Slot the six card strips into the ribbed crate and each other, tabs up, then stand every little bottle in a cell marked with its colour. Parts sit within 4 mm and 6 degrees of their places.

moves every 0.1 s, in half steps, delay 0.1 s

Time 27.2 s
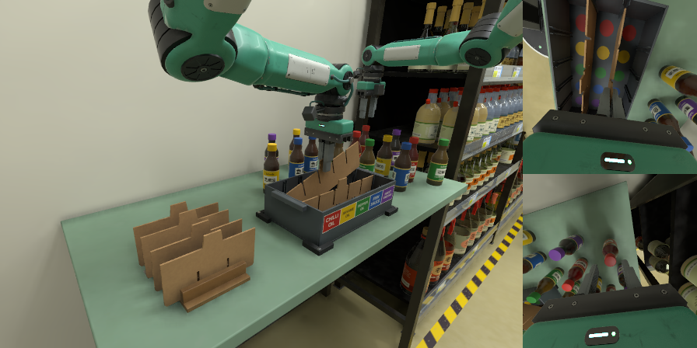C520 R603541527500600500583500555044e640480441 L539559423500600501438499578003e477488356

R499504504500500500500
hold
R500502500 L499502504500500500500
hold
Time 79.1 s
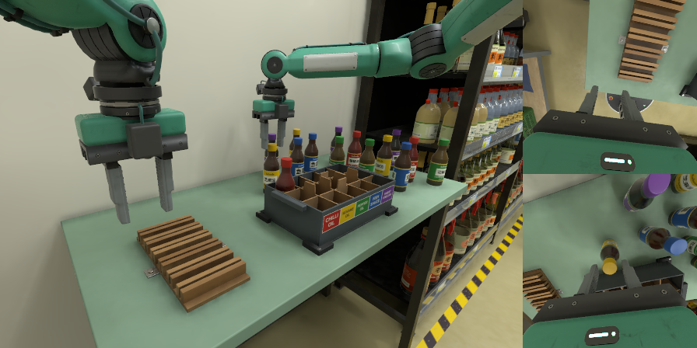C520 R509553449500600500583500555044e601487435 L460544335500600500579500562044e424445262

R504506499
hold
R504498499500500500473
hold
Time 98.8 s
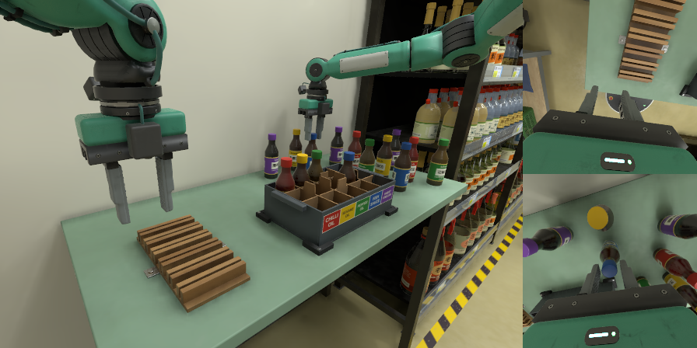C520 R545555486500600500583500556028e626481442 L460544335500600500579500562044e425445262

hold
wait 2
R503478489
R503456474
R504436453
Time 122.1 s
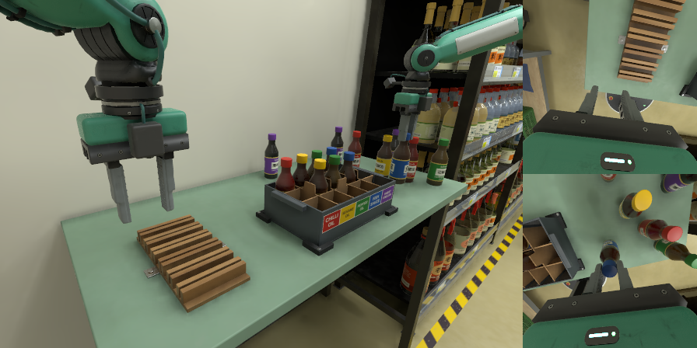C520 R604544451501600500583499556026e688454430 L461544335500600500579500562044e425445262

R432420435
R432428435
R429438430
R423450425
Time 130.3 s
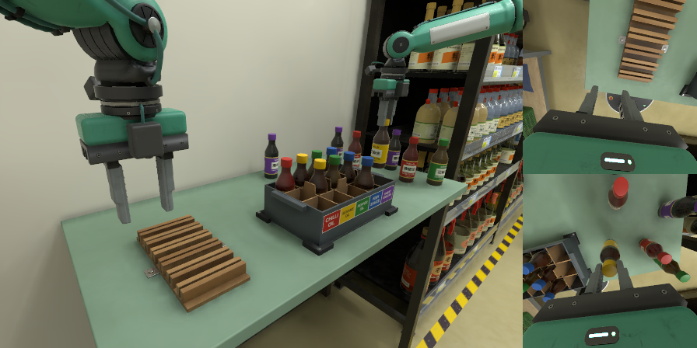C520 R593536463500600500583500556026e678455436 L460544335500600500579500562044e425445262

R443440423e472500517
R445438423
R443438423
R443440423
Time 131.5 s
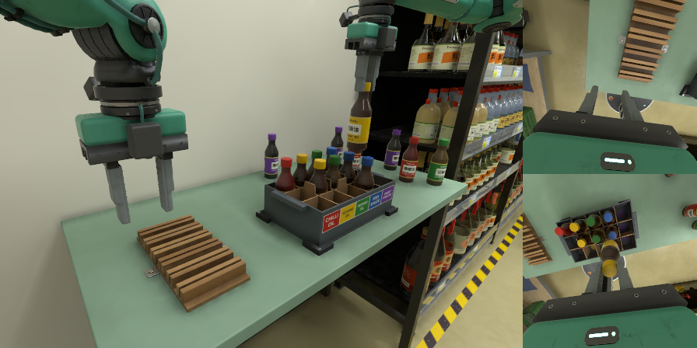C520 R556510414500600500583500556026e645460449 L460544335500600500579500562044e424445262

R445522423e407536497
R455552434e427546487
R469566453e451546483
R481556470
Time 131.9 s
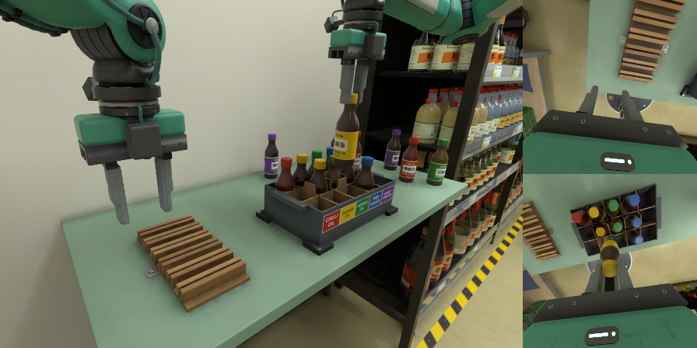C520 R545517399500600500583500556026e625468448 L460544335500600500579500562044e425445262

R493534485
hold
R502498499
hold
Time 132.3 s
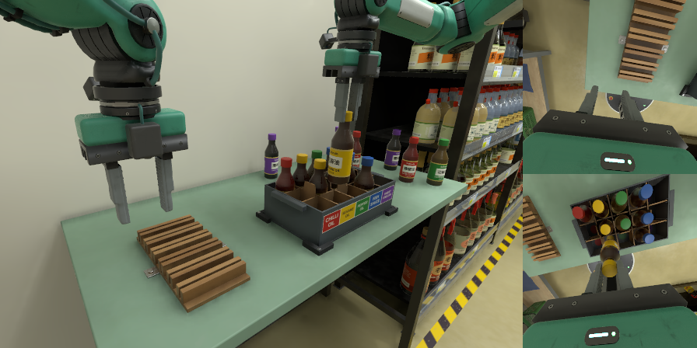C520 R543523397500600500583500556026e621473446 L460544335500600500579500562044e425445262

R502500499
R504524501
R504552501498500501500
R504576501
R504590501
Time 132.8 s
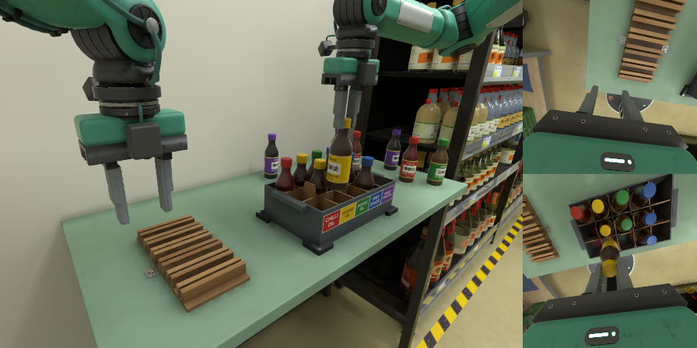C520 R543529397500600499583500556026e622475445 L460544335500600500579500562044e425445262

R504598501e509536481
R504592499e505532482
R504564499e502522487
R503534497500500500518
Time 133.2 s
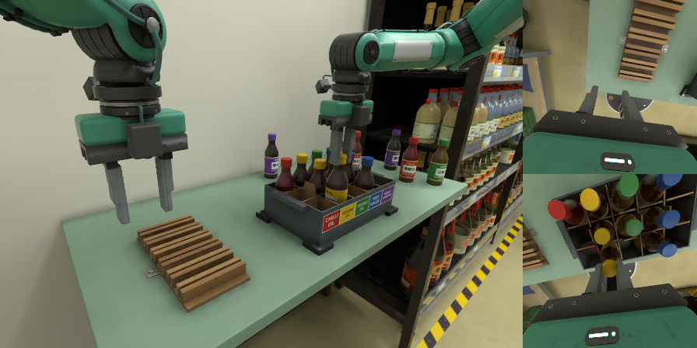C520 R543549397500600499583501556026e625483441 L460544335500600500579500562044e425445262

hold
R502500499
hold
hold
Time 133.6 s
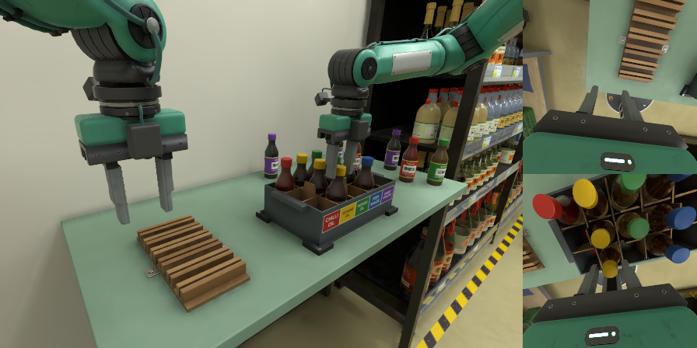C520 R543553397500600499583501556044e625485440 L460544335500600500579500562044e425445262

hold
hold
R504498499
R506498500
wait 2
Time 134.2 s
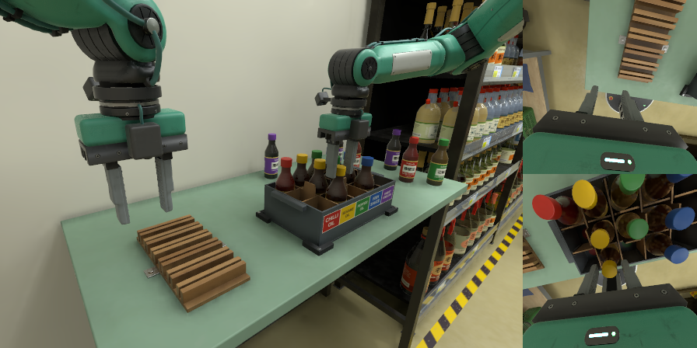C520 R544553397500600499583501556044e625485440 L460544335500600500579500562044e424445262

hold
R502468499
R505438503
R513428521
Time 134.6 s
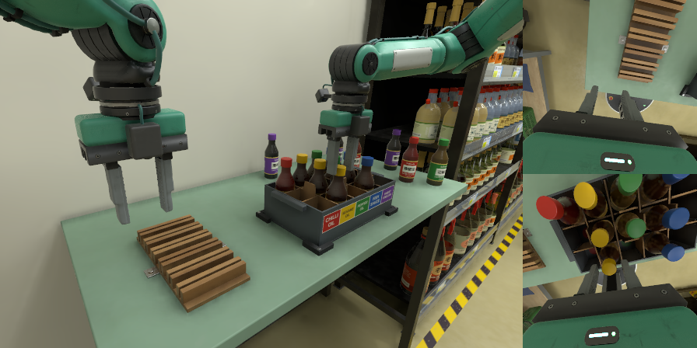C520 R543549397500600499583501556044e625484440 L460544335500600500579500562044e425445262

R524444545
R534482571e553462515
R542518590e564468510
R547526601
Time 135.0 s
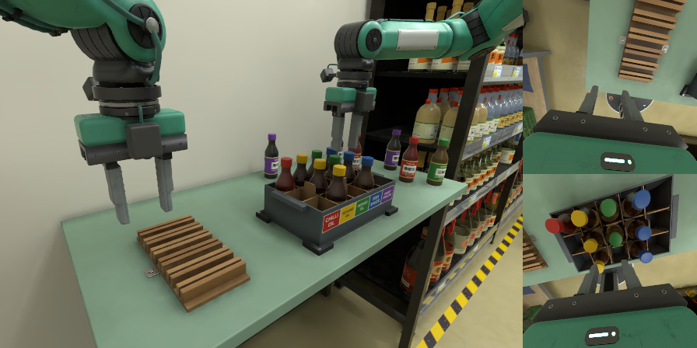C520 R548541408500600499583501556044e632477444 L460544335500600500579500562044e424445262

R549512606
R548500609
R547498607
R549498606502500499500
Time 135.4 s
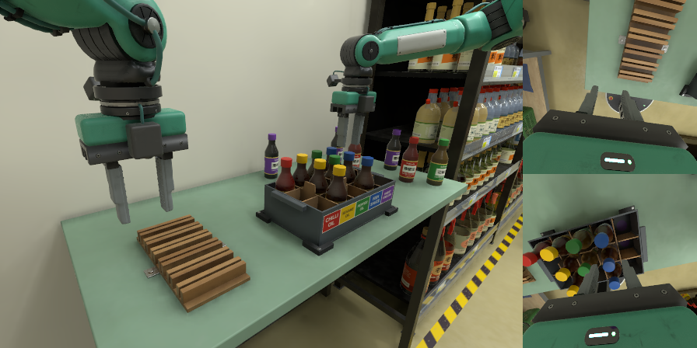C520 R558544430500600498583501556044e646470445 L460544335500600500579500562044e425445262

R549500606e542468500
R549502606e534470500
R550502608
R549500606
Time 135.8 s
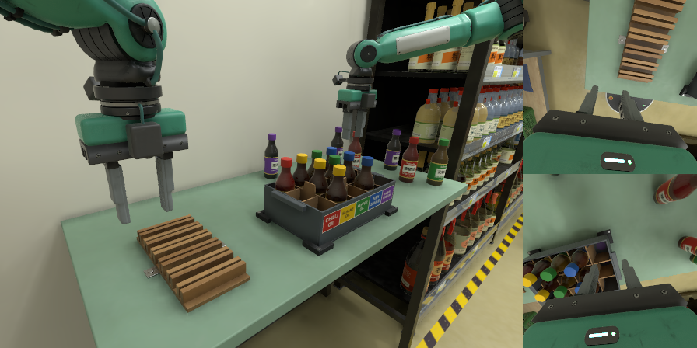C520 R567545453500600499583501556044e655464445 L460544335500600500579500562044e425445262

R549500606
R547502607
R547502607
R548500604e494490506
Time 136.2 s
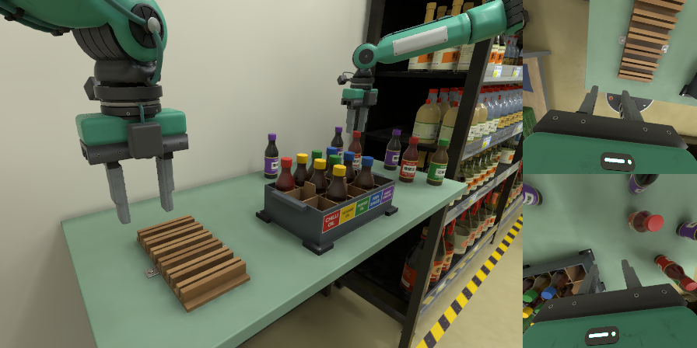C520 R577545475500600499583501556044e659461444 L460544335500600500579500562044e425445262

R546500603e484492509
R541500592
R532500572502500499500
R520498540
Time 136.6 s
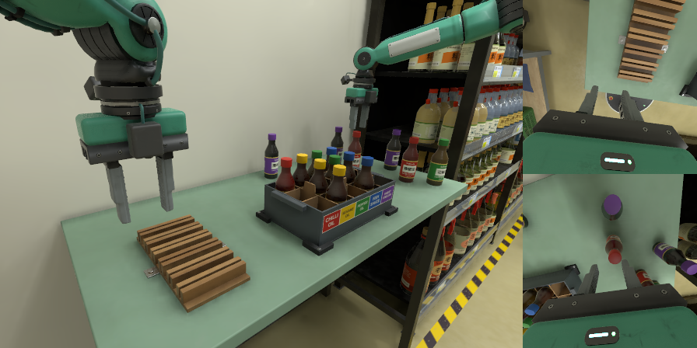C520 R585546496500600498583501556044e657460445 L460544335500600500579500562044e425445262

hold
R501498498
hold
hold
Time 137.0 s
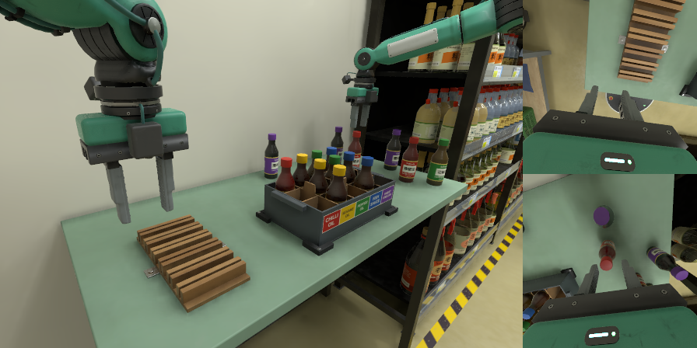C520 R587546499500600499583500556044e657460446 L460544335500600500579500562044e425445262

hold
R499498498
R497498497
hold
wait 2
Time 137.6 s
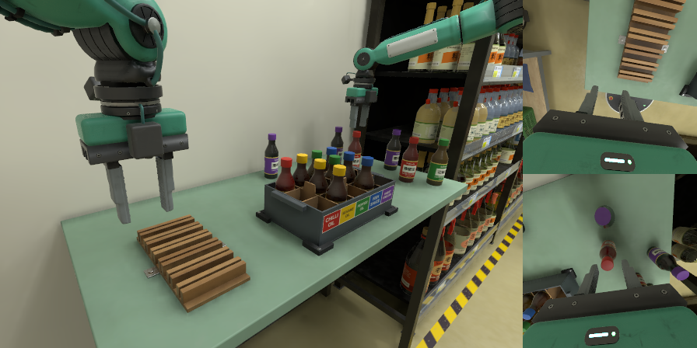C520 R586546499501600499583500556044e656460446 L460544335500600500579500562044e425445262

R499510490
R497520482
R497526484
R500524494
R501524498
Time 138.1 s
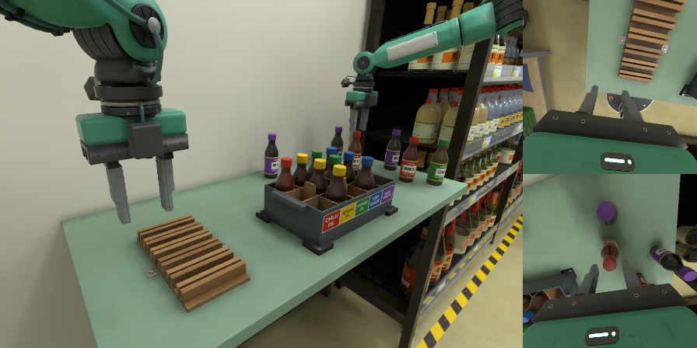C520 R586549497501600499583500556044e656462445 L460544335500600500579500562044e425445262

R501524498
R502516499
hold
R501498498
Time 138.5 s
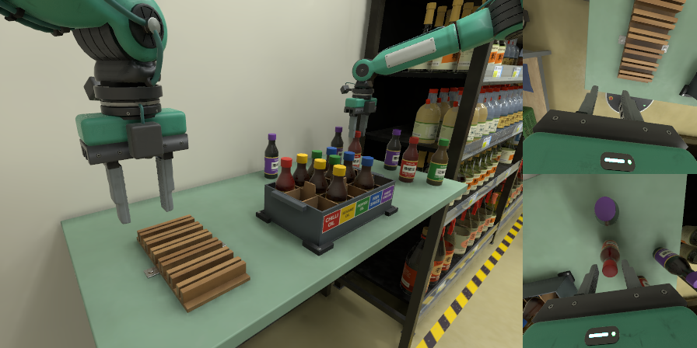C520 R586554497501600499583500556044e655464445 L460544335500600500579500562044e425445262

R501498496500500500473
R501498498
hold
hold
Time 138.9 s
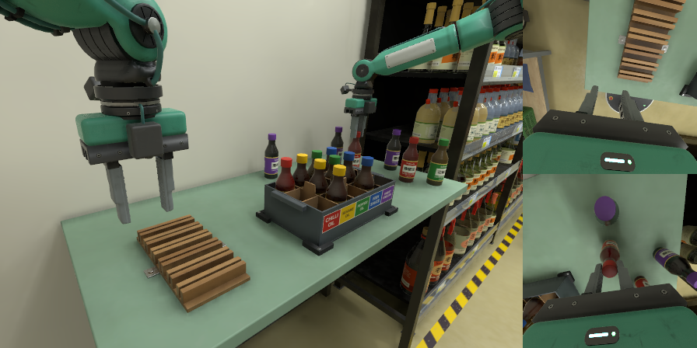C520 R586554497501600499583500556026e655464445 L460544335500600500579500562044e425445262

hold
hold
R493476485
R483454472
R468434451e512472505
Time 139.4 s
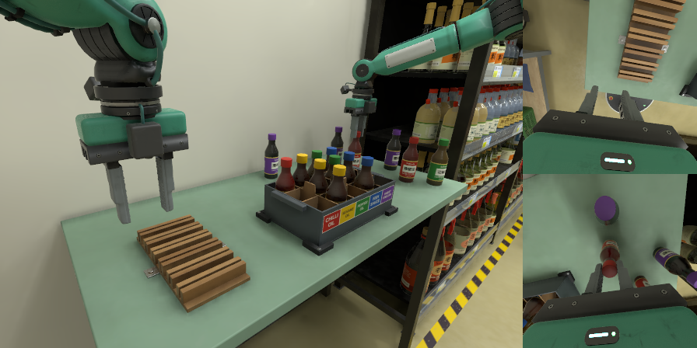C520 R586553496501600499583500556026e655464445 L460544335500600500579500562044e425445262

R459428433e510472505
R451428423e504478505
R451432421e497484505
R449434421e492484507
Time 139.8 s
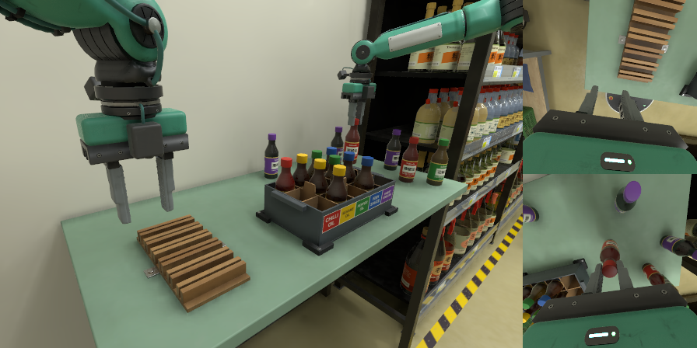C520 R578540484501600500583500556026e658459446 L460544335500600500579500562044e425445262

R449434421e486488508
R449434421e482488510
R451432421e476488511
R451432421e471488513
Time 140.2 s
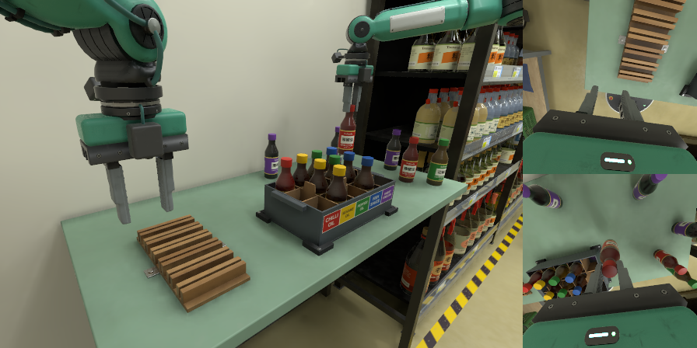C520 R567527468501600499583500556026e656456447 L460544335500600500579500562044e425445262

R451434421e462492514
R451436421e458488515
R450442419
R447466414
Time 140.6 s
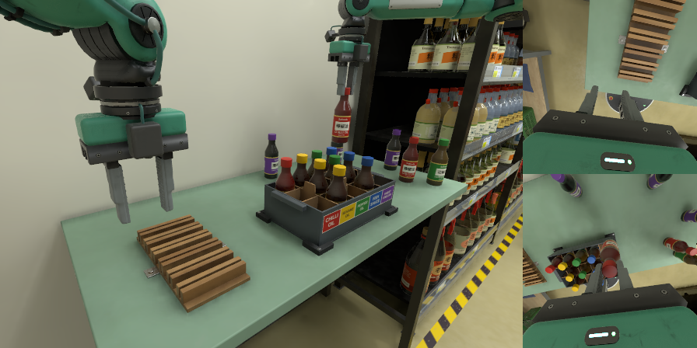C520 R557514452501600500583500556026e649453450 L460544335500600500579500562044e425445262

R443490409
R440502405
R440500405
R442498405e415514503
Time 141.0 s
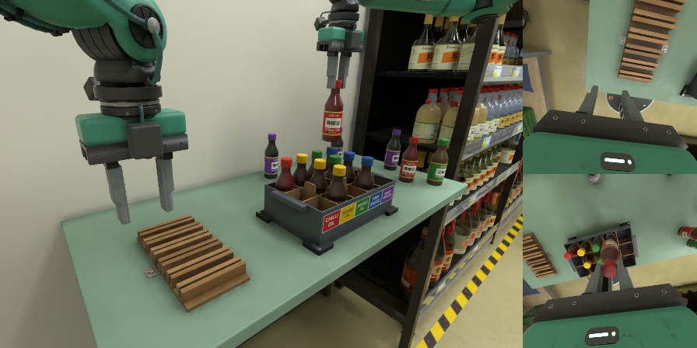C520 R545510433501600500583499556026e636455452 L460544335500600500579500562044e425445262

R442498405e410512498
R442498405e408514494
R444494406
R452474416
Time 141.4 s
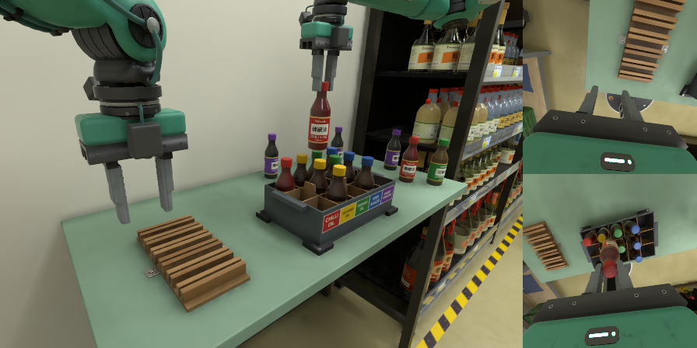C520 R533510414501600500583499556026e617458451 L460544335500600500579500562044e425445262

R461464433
R475508459
R490568480
R500590494
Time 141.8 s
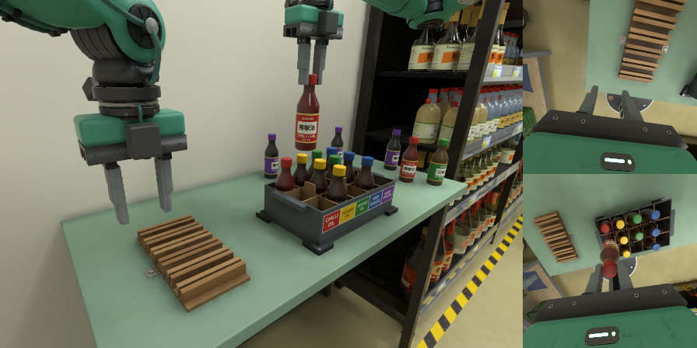C520 R524508400501600500583499556026e603460448 L460544335500600500579500562044e425445262

R504572499
R504540501
hold
hold
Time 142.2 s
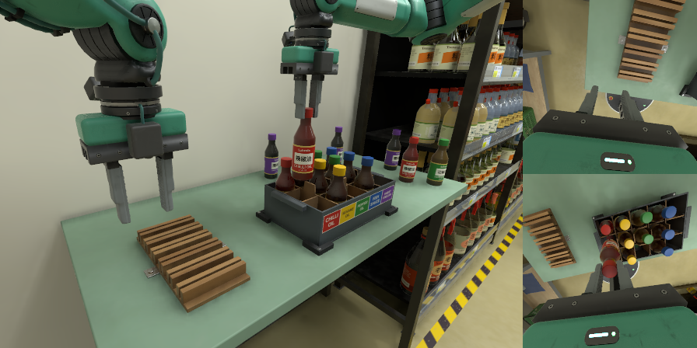C520 R523523399501600500583500556026e603468446 L460544335500600500579500562044e424445262

hold
R504496499
hold
R506496500
hold
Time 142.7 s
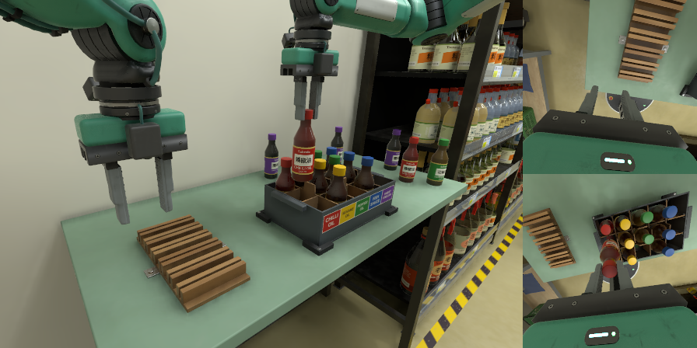C520 R523523399501600500583500556026e604468446 L460544335500600500579500562044e425445262

hold
hold
R504524499e504506499
R504554501501500502500e506520494
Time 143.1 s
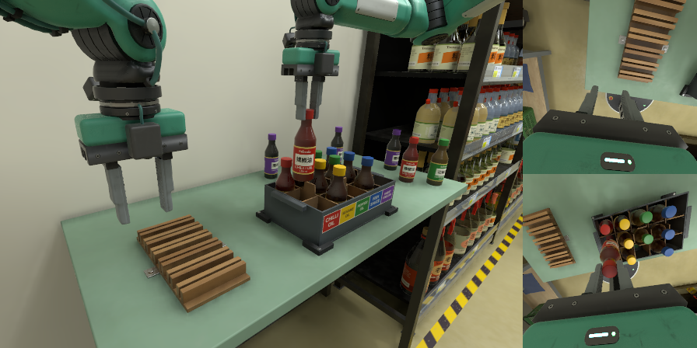C520 R524523399501600500583500556026e604468446 L460544335500600500579500562044e425445262

R504580501e509534487
R504590501e505542482
R504596499e502544479
R504592499e502542479
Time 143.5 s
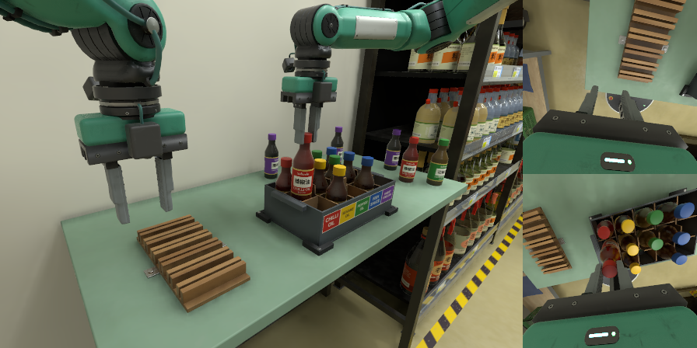C520 R524538399500600500583500556026e605474443 L460544335500600500579500562044e424445262

R503564497e500528485
R504534499500500500518
R502510499
hold
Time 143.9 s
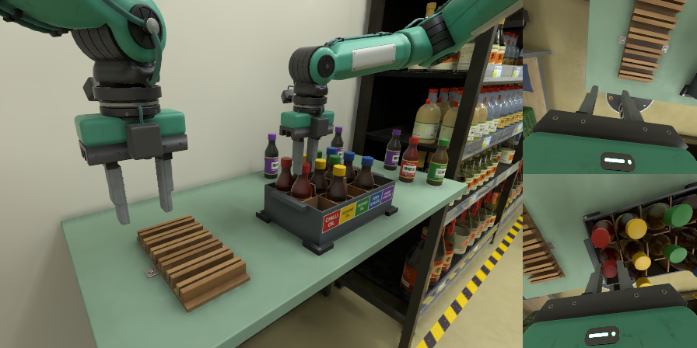C520 R524553399500600500583500556026e606481440 L460544335500600500579500562044e425445262

hold
hold
hold
hold
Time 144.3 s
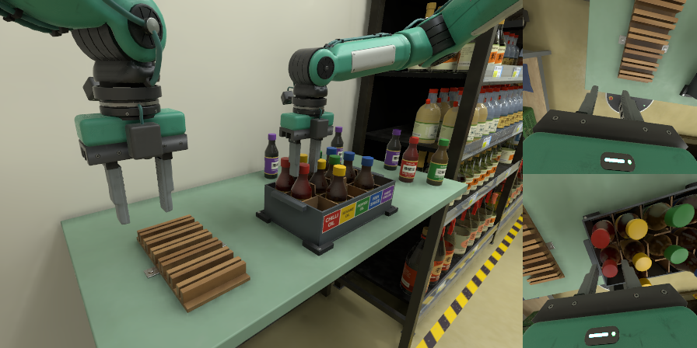C520 R524553399500600500583500556044e606481440 L460544335500600500579500562044e425445262

hold
R504472501
R502444501
R500428513
R497434526
